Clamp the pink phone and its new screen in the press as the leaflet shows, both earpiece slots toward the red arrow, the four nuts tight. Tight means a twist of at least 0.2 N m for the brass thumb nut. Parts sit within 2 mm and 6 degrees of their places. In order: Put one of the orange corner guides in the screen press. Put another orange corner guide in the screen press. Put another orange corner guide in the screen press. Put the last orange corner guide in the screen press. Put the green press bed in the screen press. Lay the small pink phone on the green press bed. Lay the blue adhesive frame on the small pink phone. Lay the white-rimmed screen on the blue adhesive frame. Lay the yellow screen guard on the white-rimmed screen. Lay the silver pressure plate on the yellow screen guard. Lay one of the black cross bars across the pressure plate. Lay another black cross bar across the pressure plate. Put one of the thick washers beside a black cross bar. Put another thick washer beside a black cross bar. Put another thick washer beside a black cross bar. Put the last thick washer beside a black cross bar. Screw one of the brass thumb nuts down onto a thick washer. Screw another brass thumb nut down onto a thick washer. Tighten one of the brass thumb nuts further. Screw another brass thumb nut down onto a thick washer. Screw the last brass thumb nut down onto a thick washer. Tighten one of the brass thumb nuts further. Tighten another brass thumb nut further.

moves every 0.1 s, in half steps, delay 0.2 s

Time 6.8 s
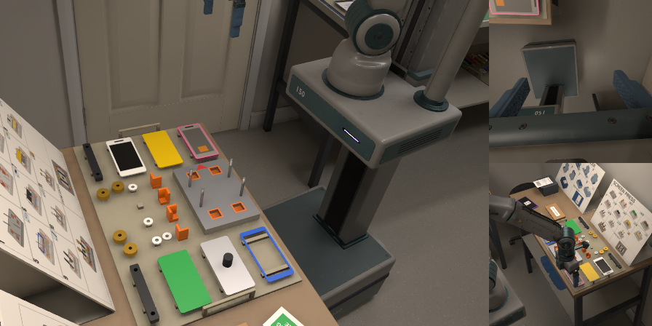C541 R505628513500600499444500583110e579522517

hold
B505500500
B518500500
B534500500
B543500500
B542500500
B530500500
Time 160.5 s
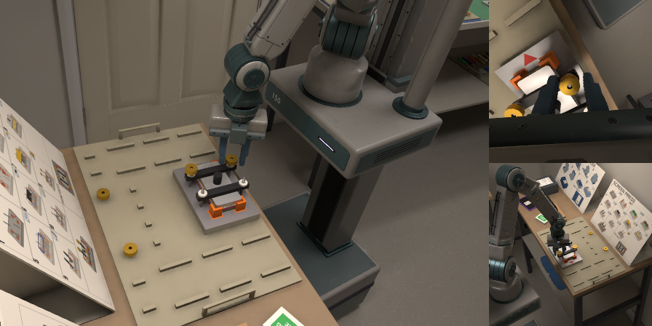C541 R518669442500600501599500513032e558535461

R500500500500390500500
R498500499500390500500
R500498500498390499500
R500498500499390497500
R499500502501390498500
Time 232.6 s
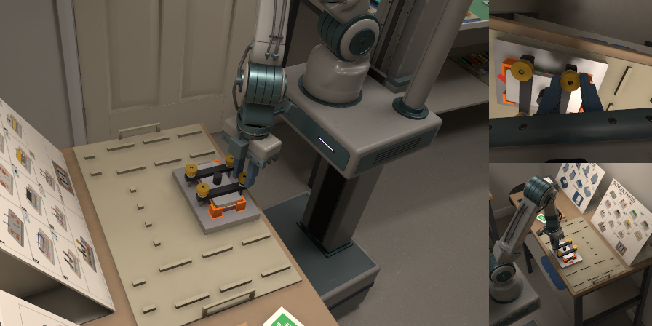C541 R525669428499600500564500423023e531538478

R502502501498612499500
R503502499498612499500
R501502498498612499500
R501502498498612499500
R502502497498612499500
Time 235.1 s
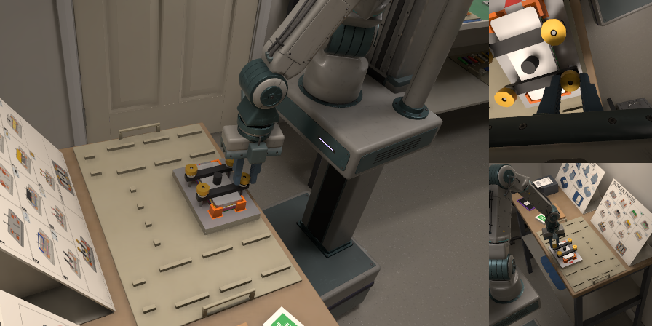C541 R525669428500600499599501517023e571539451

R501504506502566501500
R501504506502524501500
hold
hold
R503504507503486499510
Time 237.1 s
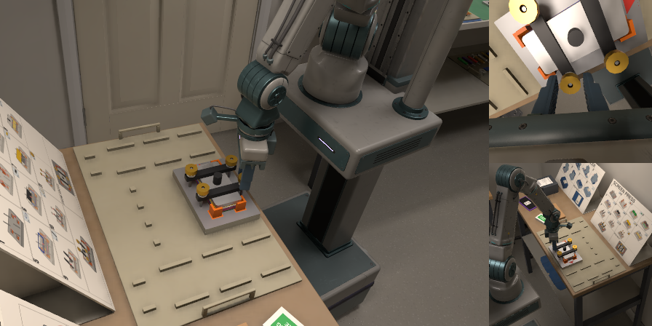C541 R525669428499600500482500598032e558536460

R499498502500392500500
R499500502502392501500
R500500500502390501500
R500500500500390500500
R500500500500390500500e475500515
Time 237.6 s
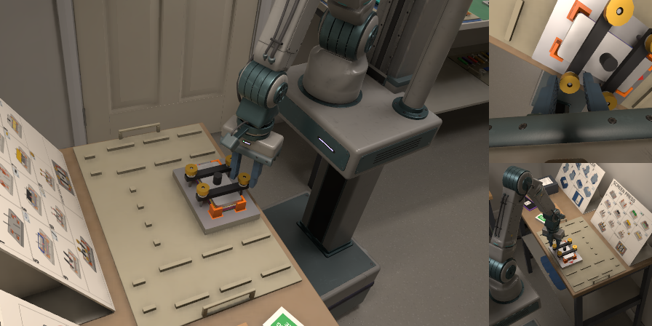C541 R525669429499600500407499536032e550535465

R500500500502390501500
R498500499502390501500
R497500501501390498500
R499498502501390498500
R500498500500390500500
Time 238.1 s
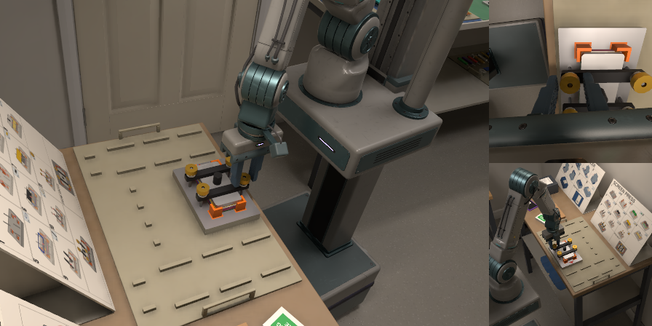C541 R525669428499600500422499438032e543536469

R501500498499392502500
R500500500499392502500
R500500500502390501500
R498500499502390501500
R498500499500390500500e471510521
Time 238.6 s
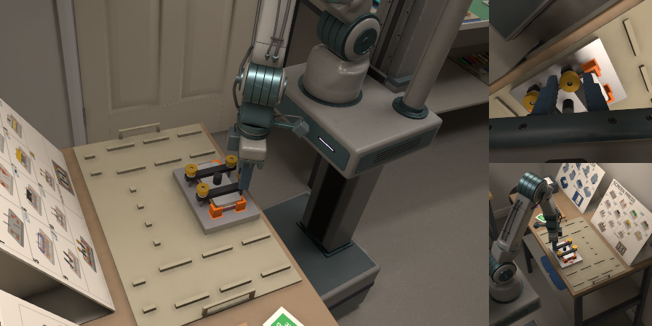C541 R525669428499600500513500401032e535537475

R500498500500398500500
R500498500500436500500
R500500500500484500468
R500502500500544500500
R498502503500590500500
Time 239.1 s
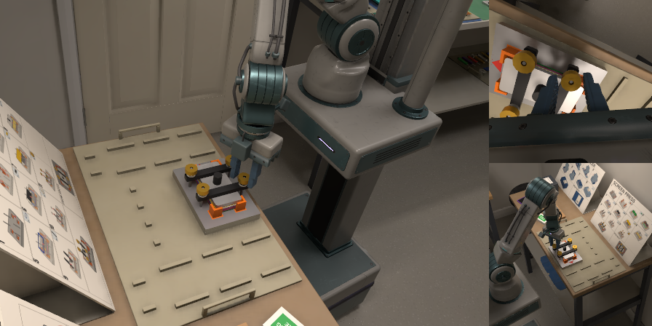C541 R525669428499600500585501448032e528540480

R499502502500610500500
R501502503500614500500
R502502501498614499500
R502502501498612499500
R503502499498612499500
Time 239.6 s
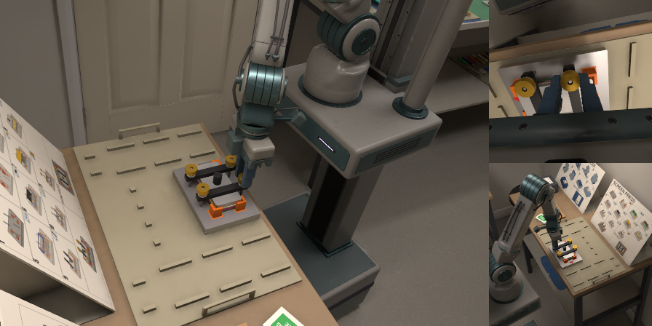C541 R525669428499600500528500404023e534537476

R501502498498612499500
R501502498498612499500
R501502498498614499500
R502502497497614501500
R501504496497612501500
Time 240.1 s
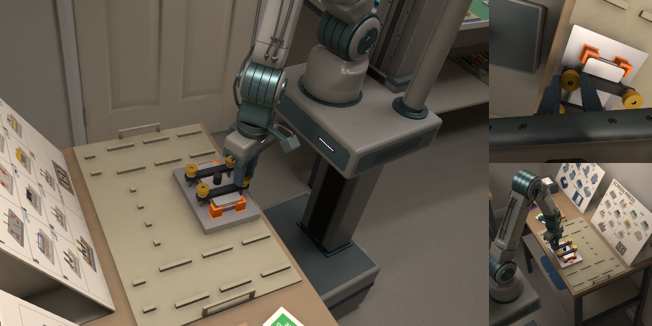C541 R525669429499600501431500427023e542536471

R501504496497612501500
R498504496497614501500
R498504496497614501500
R498504496499612502500
R498504496499612502500
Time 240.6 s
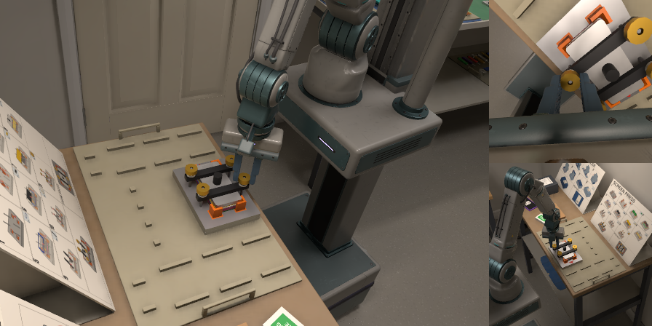C541 R525669429499600500403499524023e550535466

R497504498497614501500e532504474
R497504498499614502500
R496504499499612502500
R496504499499612502500
R496504499499614502500
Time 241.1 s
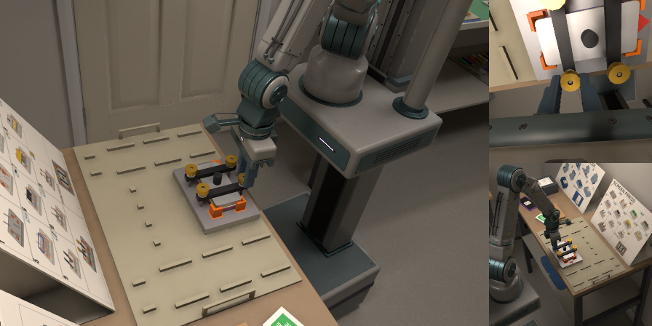C541 R525669428500600500472500596023e558536460

R494504501499614502500
R496504502501614503500
R496504502501614503500
R497504505499612502500
R497504505499612502500
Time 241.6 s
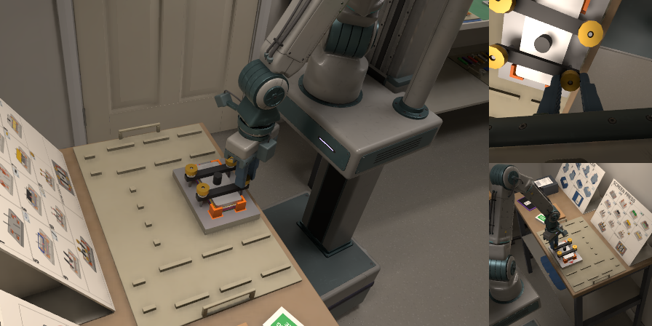C541 R525669428500600500569500572023e566538454

R498504506502614501500
R498504506502614501500
R501504506502606501500
R501504506502566501500
R501504506502524501500
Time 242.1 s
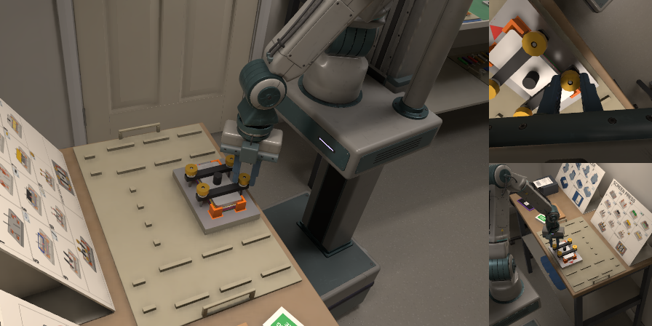C541 R525669428499600499597500476023e575542448

hold
hold
R501504506503488499510
R501506506503470499509
R501504503500438500500
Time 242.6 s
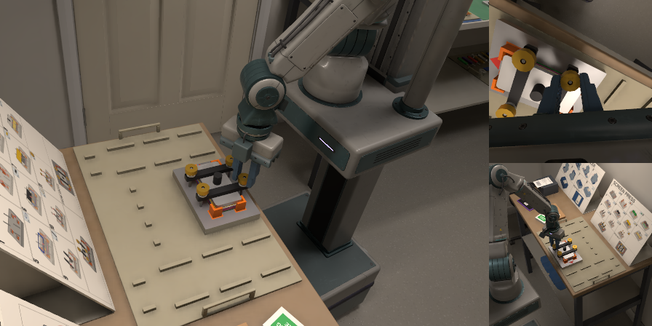C541 R524669428499600499586500449023e578543446

R500500500500408500500
R500498500500392500500
R500500500500390500500
R500500500500390500500
R500500500500390500500
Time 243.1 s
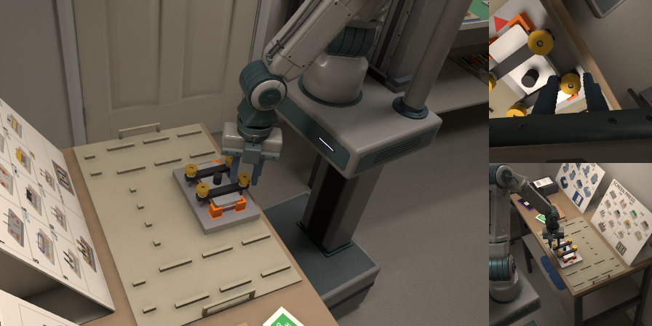C541 R525670428499600500599501511032e572540450

R500498500500390500500
R499498502503390499500
R500500500503390499500
R500500500500390500500
R498500499500390500500
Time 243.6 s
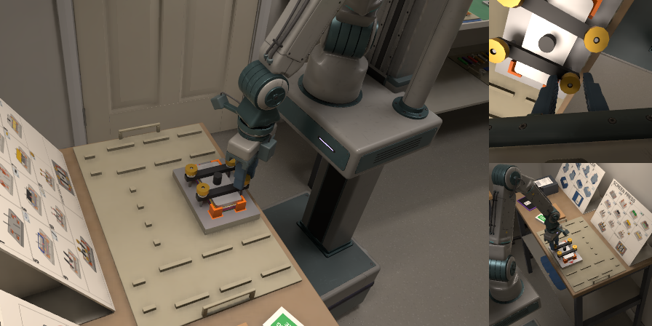C541 R525670429499600500542500591032e563537456

R499500502501390498500
R500500500501390498500e476498517
R500498500500392500500
R500498500500392500500
R500500500500390500500
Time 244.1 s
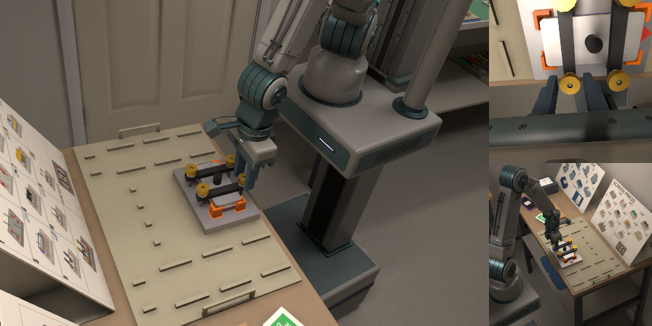C541 R525670428499600500443500582032e555536461

R498500499500390500500
R500500500502390501500
R500500500502390501500
R500500500500390500500
R499500502500390500500
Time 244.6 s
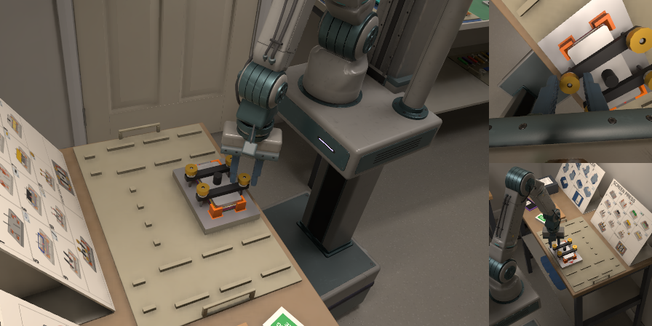C541 R525670428499600500400499494032e548535467

R499500502502390501500
R500500500502392501500
R498498499500392500500
R498498499500390500500
R500500500502390501500
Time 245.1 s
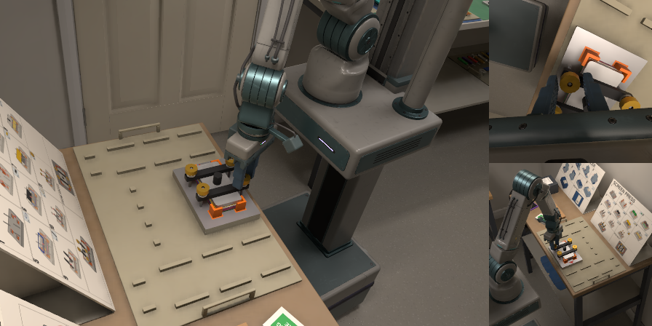C541 R525670428499600500454500411032e540536472

R500500500502390501500
R498500499500390500500e470508519
R497498501500390500500
R500500500500398500500
R500500500500436500500
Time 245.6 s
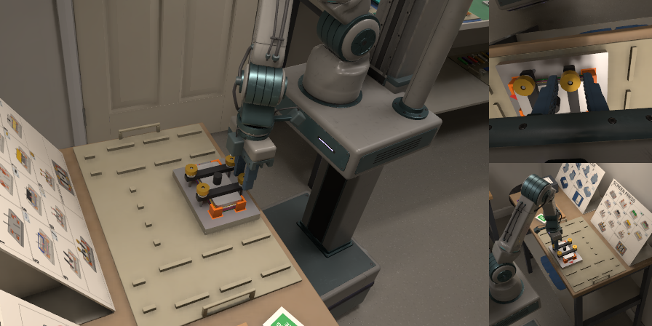C541 R525670428499600500552501415032e531538477

R500500500500484500468
R501500498500542500500
R499500502500586500500
R499500502500604500500
R499500502500608500500
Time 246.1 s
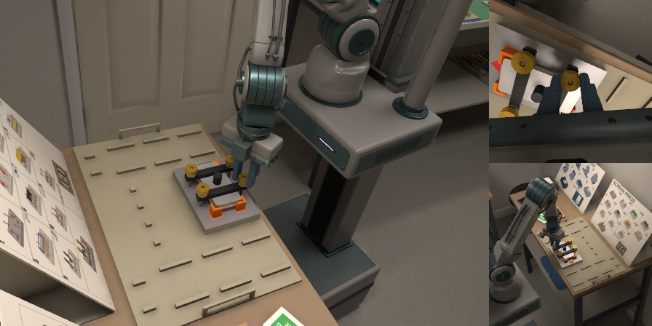C541 R525670428499600500579501439023e528540479

R502500501498608499500
R502502501498606499500
R502502501498606499500
R501502498498608499500
R501502498498610499500
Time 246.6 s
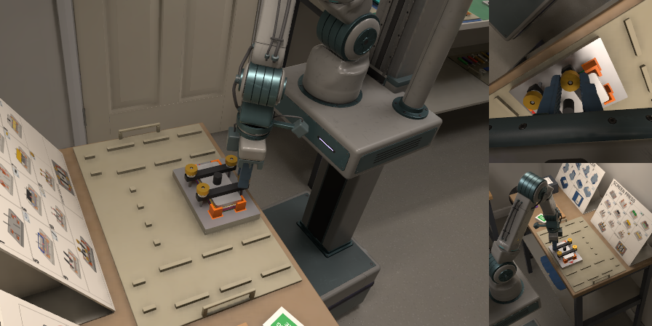C541 R525669429499600500493500400023e537537474

R501500498500610500500
R498500499500610500500
R498500499500608500500
R498500499498608499500
R498500499499610502500
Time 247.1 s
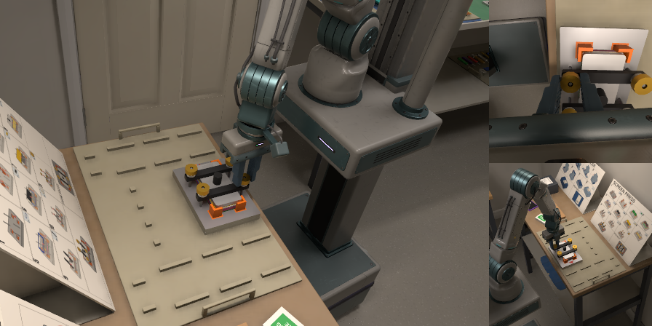C541 R525670429499600500412499452025e544536469

R498500499499608502500
R498500499500606500500
R499502502500608500500e532502478
R499502502500610500500
R499502502500608500500
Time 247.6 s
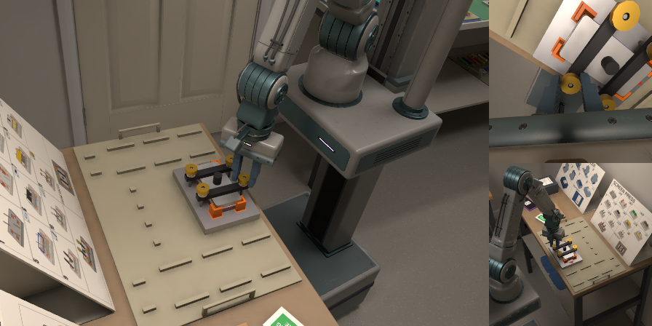C541 R525669428499600500412499548026e551535464

R499500502500606500500
R502500501499608502500
R502500501499608502500
R500500500500608500500
R499502502500608500500
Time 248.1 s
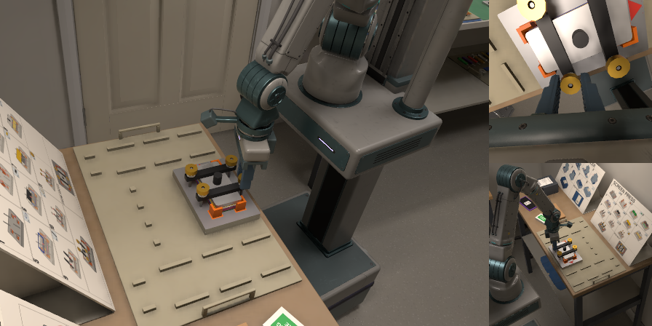C541 R525670428499600500493500600026e559536459

R500502500500608500500
R500500500500608500500e537512474
R500500500499608502500
R500500500499600502500
R500502500500564500500
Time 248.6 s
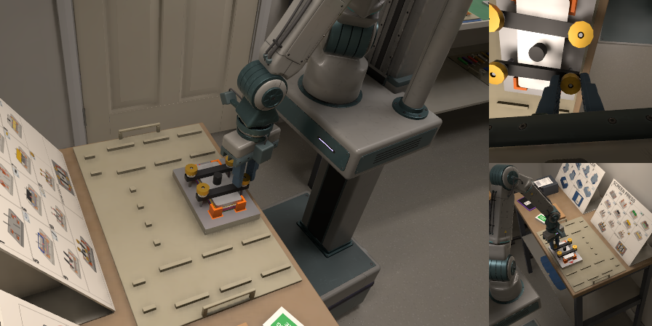C541 R525669429500600500581500559024e567539453

hold
hold
hold
R500502500499528502500
R500502500499554502500
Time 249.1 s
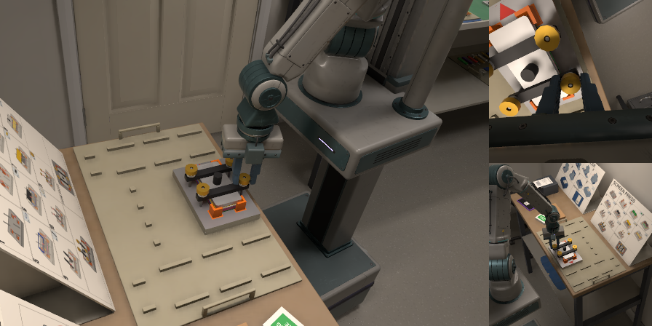C541 R525669428499600500599501515025e572541450

R500500500500540500500
R500500500500514500500
hold
hold
R499502502500544500500
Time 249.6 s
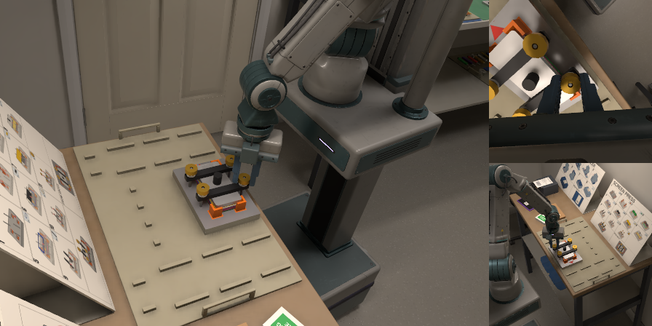C541 R525669428499600500599501489024e574542448

R499502502500582500500
R500500500500564500500
hold
hold
hold
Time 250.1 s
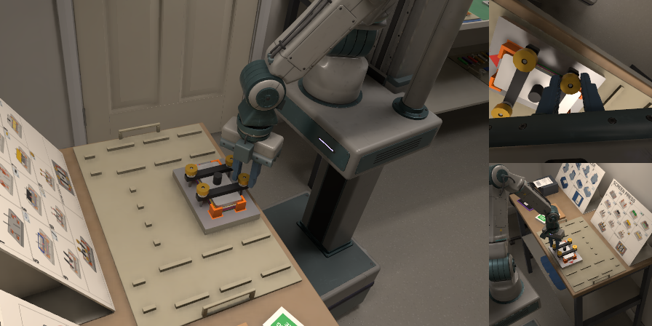C541 R525669428500600500588500453025e578544446

R500500500502532501500
R500500500501556503500
R500502500499542502500
hold
hold
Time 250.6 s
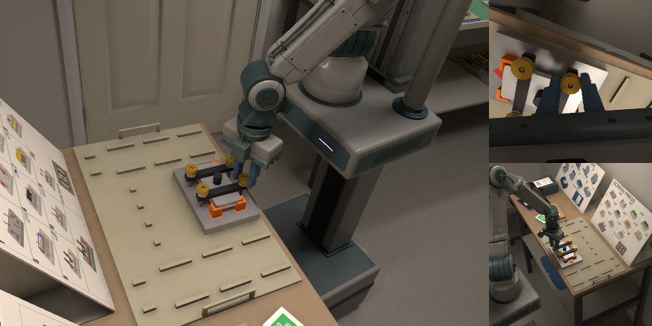C541 R525669428499600500576501435025e580545444

R499500502502500501510
R499500502500500500508
hold
R500500500
R501498498502498501500
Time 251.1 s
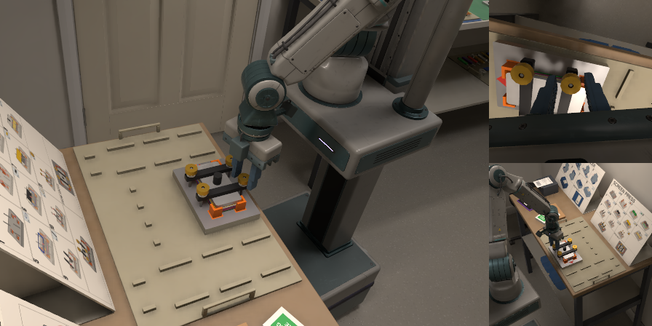C541 R525669428499600500571500429034e581545444

R500484500502494501500
R497468501500486500500
R494464498501456498500
R491474496501426498500
R489486495500408500500
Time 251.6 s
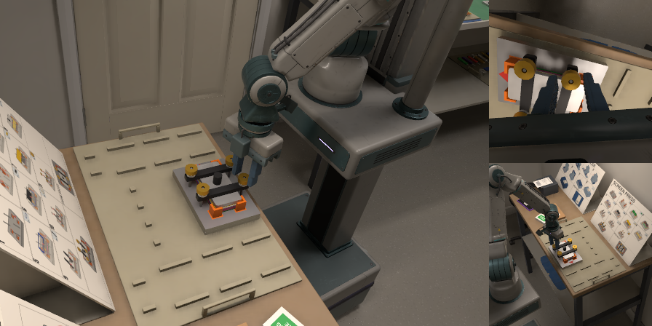C541 R525666428499600500574501433032e582543446

R489494495500400500500
R489498495501396498500e467490514
R487500494501394498500
R488502492500394500500
R489500495500396500500
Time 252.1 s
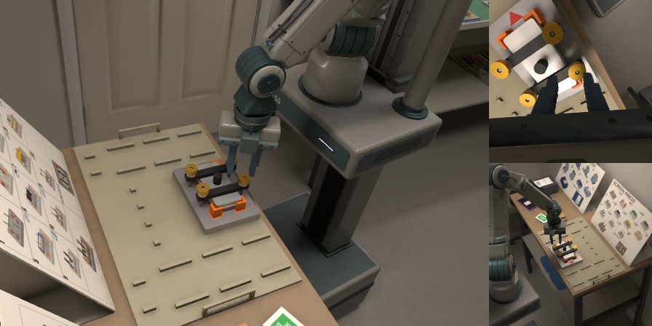C541 R522663427499600500599501510032e574538452

R489500495501396498500
R487500494501396498500
R487500494501396498500
R489500495501396498500
R489500495498394499500
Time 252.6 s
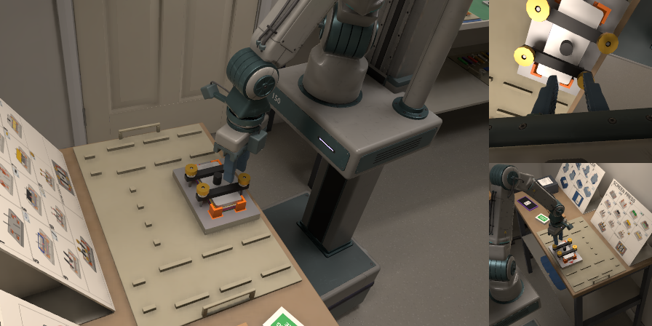C541 R519663425499600500546500589032e564537457

R489500495498394499500
R489500495500396500500
R487502494501396498500
R487502494501396498500
R487500494500396500500
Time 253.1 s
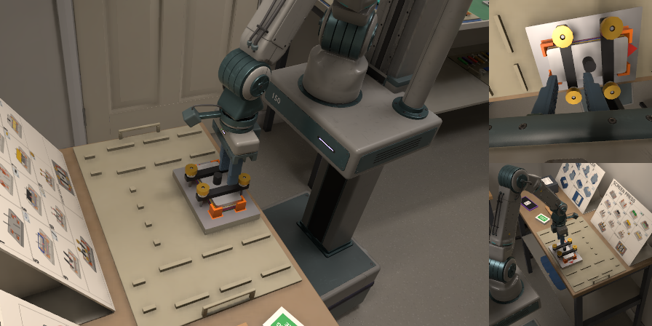C541 R516663424499600500452500588032e555536461

R489498495500396500500
R489500495498396499500e473502511
R489502495499396497500e473504511
R489500495500394500500
R487500494500394500500
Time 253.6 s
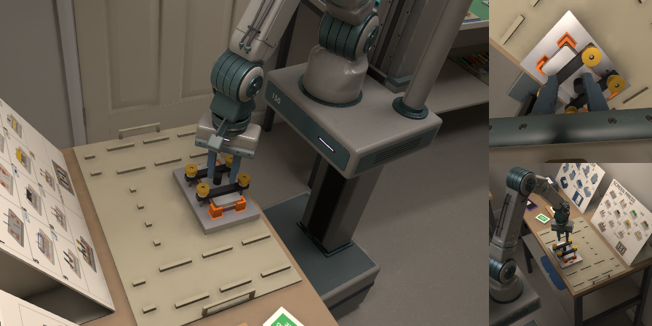C541 R513663422500600500400500509032e547536465

R489500495500396500500
R487500494500396500500
R487500494498396499500
R489500495498396499500
R489500495500396500500
